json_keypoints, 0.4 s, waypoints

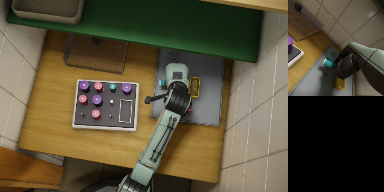R 660 138 949, 7 -3 -100, 85 52 4, 7, tips 19 38 148, 21 73 150, 8 53 79, -13 49 71. Base. Camera 261 -8 2273, 21 15 -97, 57 -82 0
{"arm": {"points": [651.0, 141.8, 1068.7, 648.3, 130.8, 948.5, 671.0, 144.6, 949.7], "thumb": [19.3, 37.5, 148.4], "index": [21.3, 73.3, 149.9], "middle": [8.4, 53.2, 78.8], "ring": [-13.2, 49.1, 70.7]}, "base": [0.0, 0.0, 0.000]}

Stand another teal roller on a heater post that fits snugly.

{"arm": {"points": [580.3, 197.4, 1106.3, 605.5, 165.4, 993.0, 621.3, 177.4, 994.9], "thumb": [22.0, 55.5, 142.6], "index": [23.3, 57.3, 144.9], "middle": [8.4, 54.2, 75.2], "ring": [-13.2, 49.5, 68.5]}}
